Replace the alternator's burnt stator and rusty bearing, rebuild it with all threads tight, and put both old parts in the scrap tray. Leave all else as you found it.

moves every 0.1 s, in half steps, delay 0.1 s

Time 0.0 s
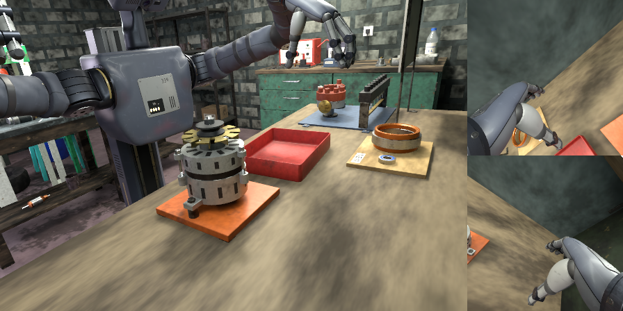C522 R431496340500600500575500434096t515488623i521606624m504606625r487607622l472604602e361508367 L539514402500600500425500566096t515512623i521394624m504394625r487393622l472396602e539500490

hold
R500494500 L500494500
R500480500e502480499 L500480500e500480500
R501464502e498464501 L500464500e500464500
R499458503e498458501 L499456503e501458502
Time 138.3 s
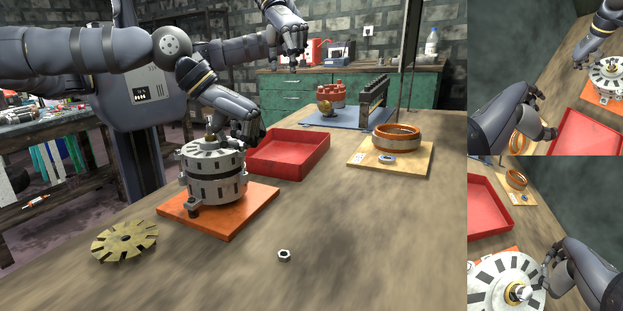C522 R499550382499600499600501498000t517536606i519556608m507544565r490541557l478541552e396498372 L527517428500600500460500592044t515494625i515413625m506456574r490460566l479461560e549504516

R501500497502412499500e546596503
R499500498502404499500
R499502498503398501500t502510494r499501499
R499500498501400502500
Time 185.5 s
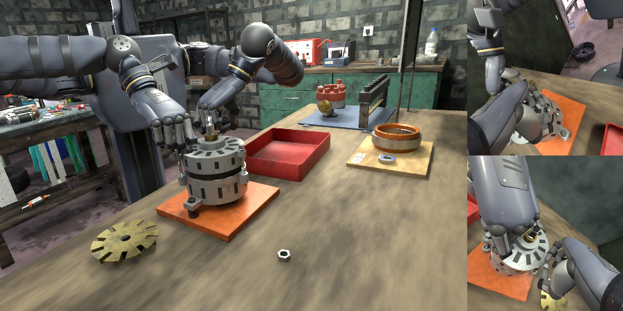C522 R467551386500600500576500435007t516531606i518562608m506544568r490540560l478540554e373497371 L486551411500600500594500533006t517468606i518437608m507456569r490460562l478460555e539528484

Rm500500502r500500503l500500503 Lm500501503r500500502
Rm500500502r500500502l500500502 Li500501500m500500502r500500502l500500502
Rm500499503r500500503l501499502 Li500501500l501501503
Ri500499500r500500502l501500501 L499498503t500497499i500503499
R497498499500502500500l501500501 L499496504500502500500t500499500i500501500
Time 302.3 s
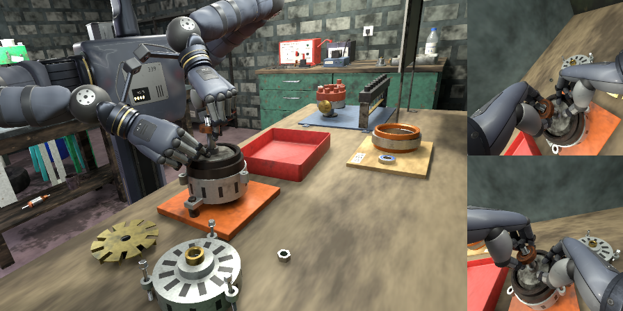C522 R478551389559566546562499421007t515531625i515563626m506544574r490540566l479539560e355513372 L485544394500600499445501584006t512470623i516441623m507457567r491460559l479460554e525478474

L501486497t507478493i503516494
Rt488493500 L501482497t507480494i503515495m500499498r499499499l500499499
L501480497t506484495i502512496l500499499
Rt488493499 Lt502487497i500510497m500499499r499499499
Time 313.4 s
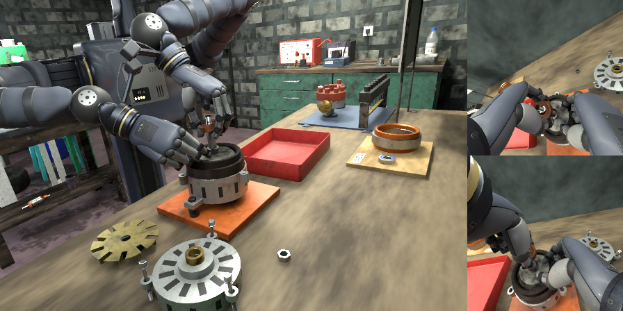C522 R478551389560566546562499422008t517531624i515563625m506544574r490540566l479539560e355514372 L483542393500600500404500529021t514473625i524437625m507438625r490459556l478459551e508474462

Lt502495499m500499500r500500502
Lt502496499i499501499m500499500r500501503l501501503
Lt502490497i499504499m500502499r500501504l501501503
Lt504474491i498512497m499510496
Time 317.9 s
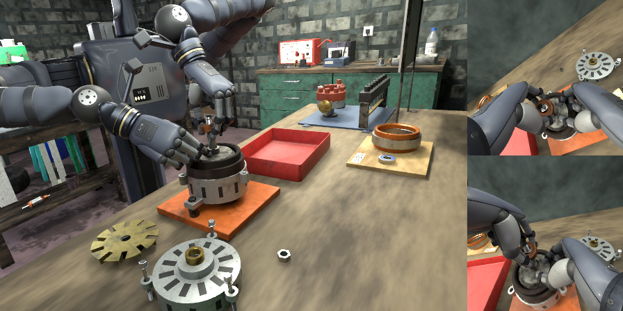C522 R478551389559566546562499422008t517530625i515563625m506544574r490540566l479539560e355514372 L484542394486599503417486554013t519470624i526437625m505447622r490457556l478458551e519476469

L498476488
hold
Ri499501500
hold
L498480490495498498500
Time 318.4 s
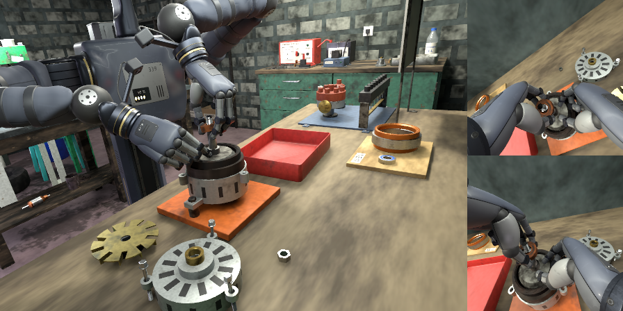C522 R478551389559566546562499422008t517531624i515564625m506544574r490540566l479539560e355514372 L484542394484599503417485554013t519470624i526437625m504447622r490457556l478458551e519477469

L497484492495496491500
L497488492495496487500
L500490494495496485500
Ri499500500 L501494496496496484500
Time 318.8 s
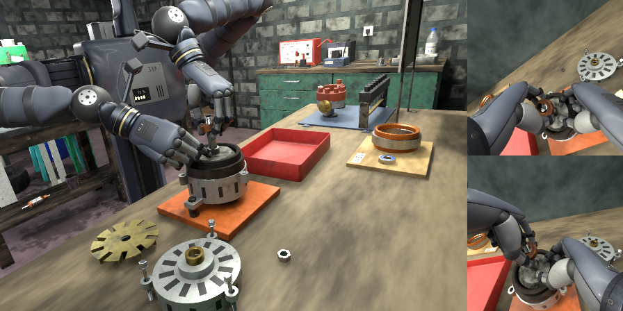C522 R478551389559566546562499422008t517531624i515564625m506544574r490540566l479539560e355514372 L483542394490600502415491552012t519470624i526437625m505447621r490457556l478458551e517475468

L502498495497496486500t501470488i496515495m500506497
Rt486498499 L503498497497498491500t500490497i498505499m500502499
Ri500499500 Lt500501500i500499500m500499500
Lt501502500i501498500m500498500
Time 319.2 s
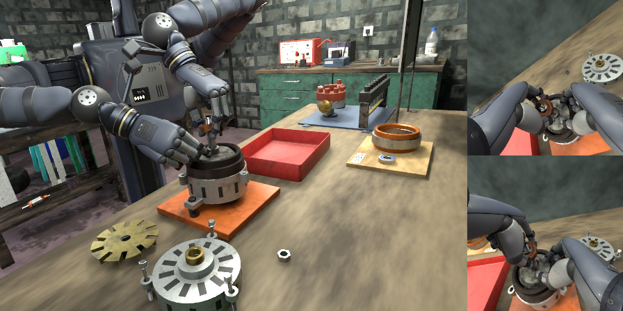C522 R478551389560566546562499422008t517531624i515564625m506544574r490540566l479539560e356514372 L483542394499600500413500550013t518470624i526437625m504447621r490457556l478458551e514474466

Lt500502500i501497500m500496501
Lt500502499i500496500m500495500
Lt498508499i499489500m500483502r500502504l501502502
L501502497t497513499i498486500m501479503r500501504l500501503
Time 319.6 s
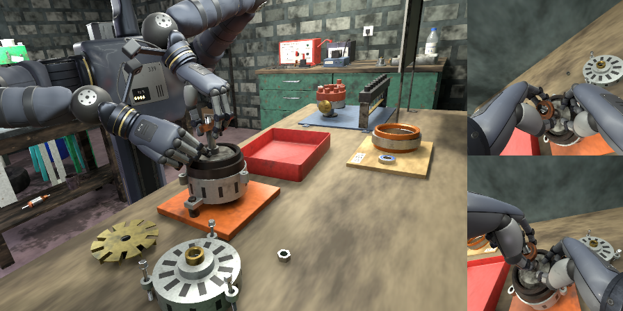C522 R478551389560566546562499421008t516530624i515563625m506544574r490540566l479539560e355514372 L484542394500600499413501550023t519476624i526434625m504443622r490457556l478458551e514473466

Lt496512500i498490500r500502507l501502506
Rt487500499i499500501 Lt498505500m501492501l500500504
Lt499499501m501497501r500500503l500500502
Lr500500502l500500502
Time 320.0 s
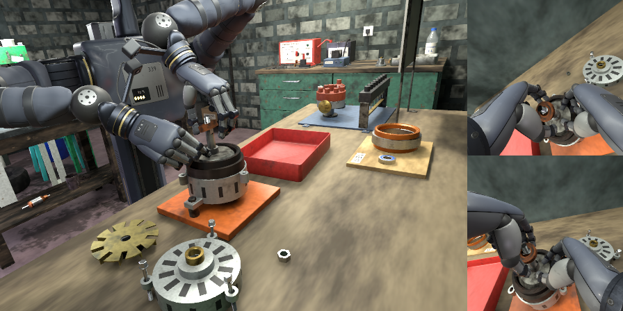C522 R478551389560566546562499421008t516530625i515562625m506544574r490540566l479539560e355514372 L484542394500600499413501550052t515488624i524421625m505423625r490460563l478460556e514473466

Rt488501499i499501500 L501500497502498499500m501499500r500500502
L501488496503490501500t500499500
Ri499502500 L500476494501484502500r500500501l500500501
L500470494500480500500
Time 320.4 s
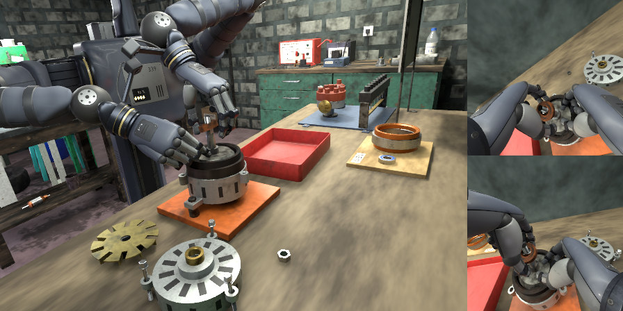C522 R478551389560566546562499421008t516530625i515562626m506544574r490540566l479539560e355514372 L484541394500600500412500547050t515486625i524421625m506421625r490459565l478460558e513473466

L501470496500480500500e477482496
Rt488501498 L503470497500480500500r500500501l501501501
Ri499501499 L503474497500482500500
L501486497500490500500
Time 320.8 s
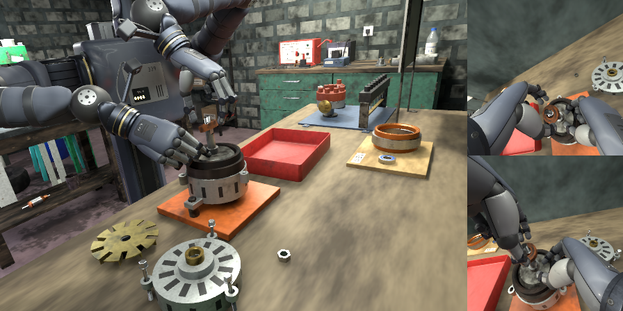C522 R478551389560566546562499422008t516530625i515562626m506544574r490540566l479539560e355514372 L484534394500600499406500533050t515486625i524421625m507421625r490459566l478461559e508470465

Rt489501499i499501500
hold
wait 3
Lt500492500i500508500m500508500
Lt500488500i500512500m500512500
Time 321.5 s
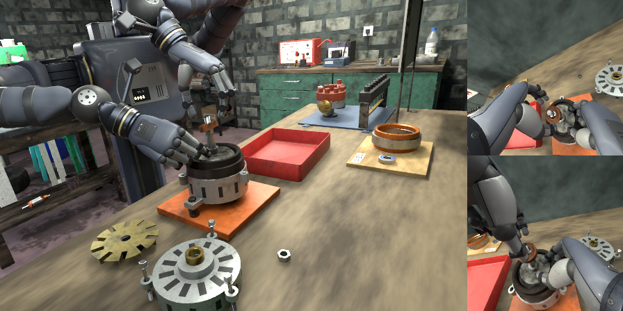C522 R478551390559566546562499422008t516531624i515563625m506544574r490540566l479539560e355514372 L484532394500600499404501529050t515486625i524421625m507421625r490460566l479461560e507469465

Rt489501499 Lt500488500i500511500m500512500
Lt500496499i499501500m500502500
Lt502479494i498510498m499509497r500500498l500499498
Lt500497500i500504500m500503500r499500500l500499500
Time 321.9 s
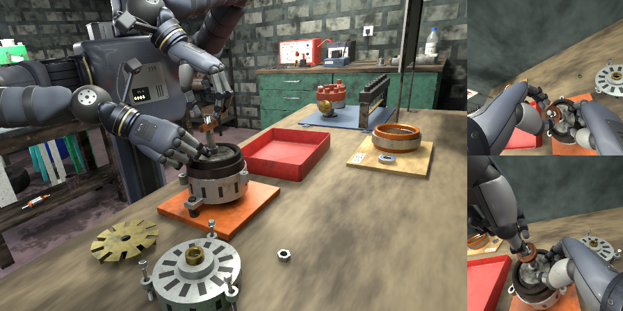C522 R478551390559566546562499422008t516531625i515563625m506544574r490540566l479539560e355514372 L484532394500600499404501529026t515474624i524432625m507433625r490460566l479461560e507469465

Lt499501501
Lt500494498i500504499m500504499r500500499l500501500
Lt503471488i498514495m499515494r500500497l500500497
Rt490501499 Lt500495499i500502500m500503499r500500499l500500499
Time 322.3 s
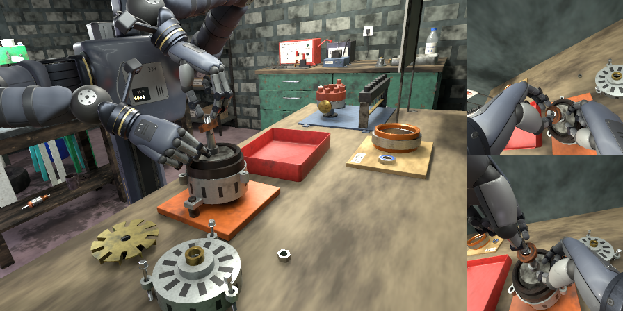C522 R478551390559566546562499422008t516531625i515563625m506544574r490540566l479539560e355514372 L484532394500600499404500529014t515467623i523437625m506437624r490460566l479461560e507469465

Lt499514505i501494503m500493503r500500502l500500501
Lr500500502
Lt499516504
L501504496t500505501i500499500
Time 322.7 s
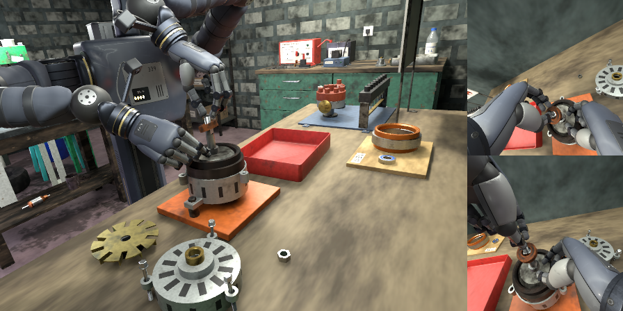C522 R478551390559566546562499422007t516531625i515563625m506544574r490540566l479539560e355514372 L484532394500600499404501529014t515466624i524438626m506437625r490460566l478461559e507469465

Lt500501500
L501502497t500499500
L501504497
hold
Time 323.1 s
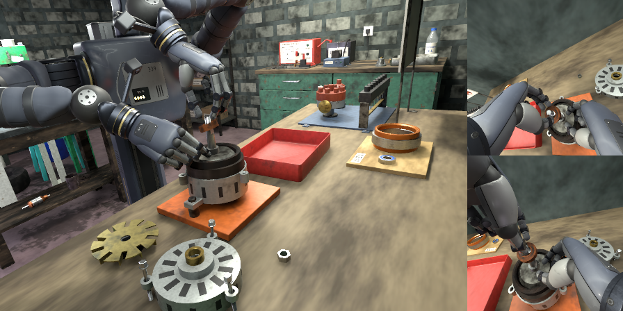C522 R478551390559566546562499422007t516531625i515563625m506544574r490540566l479539560e355514372 L483532394500600499404501529020t515471625i524437626m506436625r490460566l478461559e507469464

Rt490500499
L501502497
Lt500499500m500501500
hold
L501504497
L501508497
L503512497
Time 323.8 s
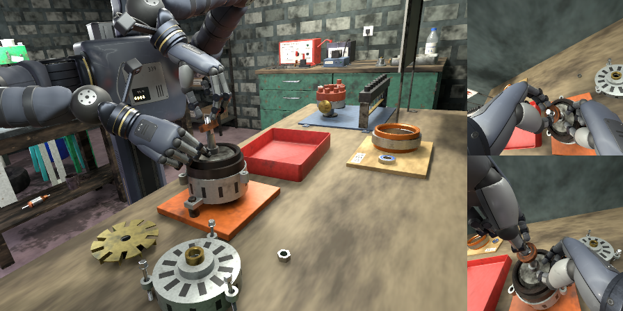C522 R478551390559566546562499422008t516531624i515563625m506544574r490540566l479539560e355514372 L483532394500600499404500529018t515470625i524437626m506437625r490460566l478461559e507469464

L503512497
L501512497
L501514497
Rt491500499 Lm501498501
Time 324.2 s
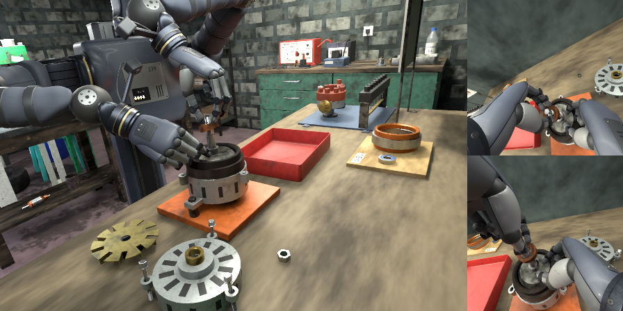C522 R478551390559566546562499422008t516531624i515563625m506544574r490540566l479539560e355514372 L483534394501600499404501529018t515470625i524436626m506438625r490460566l478461559e507470464

L501510497
hold
Lm500498501
Li500501499
